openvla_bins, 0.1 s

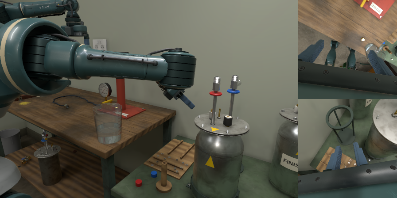R 170 22 808, 72 65 22, 6 27 -96, 30. L -347 -224 937, 0 96 29, 95 9 -31, 110. Base. Camera 1231, 0 -96 -29

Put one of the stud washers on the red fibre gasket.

126 141 138 128 115 125 79 128 128 128 128 128 128 255 128 128 128
